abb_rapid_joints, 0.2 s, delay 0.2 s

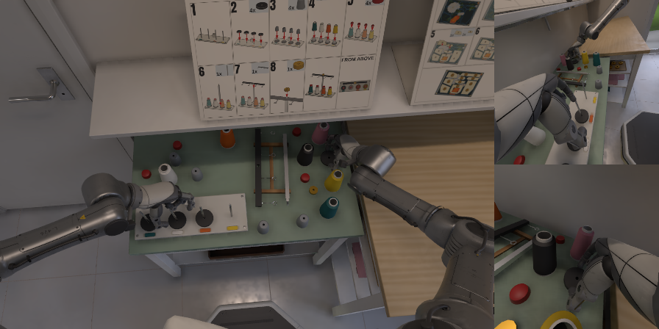R joints 29 46 -61 74 39 -20 55, 663 -314 752, 0 34 -94, 100 0 0, 29, tips 14 19 124, 17 80 124, 7 48 71, -11 45 62. L joints 33 63 -63 123 71 -39 9, 454 161 904, -29 -19 -94, -57 82 0, 39, tips 13 -13 128, 16 -89 129, 7 -47 80, -11 -44 71. Torso joints 849. Base. Camera 151 -5 1884, 41 -3 -91, -8 -100 0
T_ROB_R: MoveAbsJ [29.0,46.4,-61.0,74.2,39.1,-19.7,55.2], vmax, fine, tool0;
T_ROB_R: g_MoveTo 28.9;
T_ROB_R: Set_thumb [14.3,19.1,124.2];
T_ROB_R: Set_index [16.5,80.5,123.7];
T_ROB_R: Set_middle [6.9,47.9,70.6];
T_ROB_R: Set_ring [-10.7,45.5,62.5];
T_ROB_L: MoveAbsJ [32.6,62.9,-63.4,123.1,70.5,-38.8,9.2], vmax, fine, tool0;
T_ROB_L: g_MoveTo 38.8;
T_ROB_L: Set_thumb [12.9,-12.7,128.0];
T_ROB_L: Set_index [16.4,-88.6,129.3];
T_ROB_L: Set_middle [7.1,-46.9,79.7];
T_ROB_L: Set_ring [-10.7,-43.7,71.1];
Set_torso [849.1];
Set_base [0.0,0.0,0.0];

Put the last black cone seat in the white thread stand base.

T_ROB_R: MoveAbsJ [28.8,52.2,-57.5,87.0,37.3,-28.1,59.6], vmax, fine, tool0;
T_ROB_R: g_MoveTo 14.2;
T_ROB_R: Set_thumb [15.3,31.1,121.2];
T_ROB_R: Set_index [18.2,69.0,120.7];
T_ROB_R: Set_middle [6.9,49.0,67.7];
T_ROB_R: Set_ring [-10.7,46.1,61.2];
T_ROB_L: g_MoveTo 39.3;
T_ROB_L: Set_thumb [13.5,-12.3,127.6];
T_ROB_L: Set_index [16.5,-88.0,129.6];
T_ROB_L: Set_middle [7.2,-46.9,79.8];
T_ROB_L: Set_ring [-10.7,-44.0,70.7];
